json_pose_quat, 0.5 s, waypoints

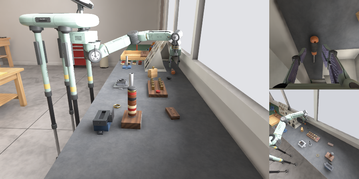R 842 193 85, -3 32 -95, -99 -11 -1, 50. Base. Camera 877 -1285 417, -22 91 -36, 97 24 0
{"arm": {"position": [0.842, 0.193, 0.085], "rotation": [0.112, -0.735, 0.658, 0.118], "gripper": 0.050}, "base": [0.000, 0.000, 0.000]}

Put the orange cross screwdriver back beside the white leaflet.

{"arm": {"position": [0.840, 0.157, 0.137], "rotation": [0.004, -0.745, 0.667, -0.001]}}
